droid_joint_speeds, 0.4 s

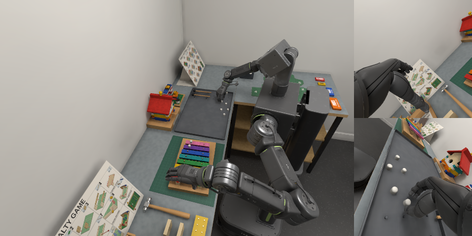R joints 77 74 -112 71 145 -56 -103, 434 -455 809, 0 1 -100, 33 94 1, 26, tips 13 20 104, 20 59 105, 5 59 105, -8 34 55, -18 33 50. L joints 105 128 -69 112 109 -68 -15, 280 551 1180, 35 0 -94, -94 0 -35, 81, tips 13 10 103, 18 -89 104, 3 -90 105, -11 -90 102, -24 -88 86. Torso joints 721. Base. Camera 65 919 1845, 38 -65 -66, -89 -45 -7

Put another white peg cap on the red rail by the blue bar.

[-0.04, -0.01, 0.01, -0.02, 0.02, 0.01, -0.03, 0.68, 0.000, 0.000, 0.000, 0.000, 0.000, 0.000, 0.000, 0.000, 0.000, 0.000, 0.000, 0.000, 0.000, 0.000, 0.000, 0.00, 0.00, 0.00, 0.00, 0.00, 0.00, 0.00, 0.00, 0.000, 0.000, 0.000, 0.000, 0.000, 0.000, 0.000, 0.000, 0.000, 0.000, 0.000, 0.000, 0.000, 0.000, 0.000, 0.000, 0.000, 0.000, 0.000]
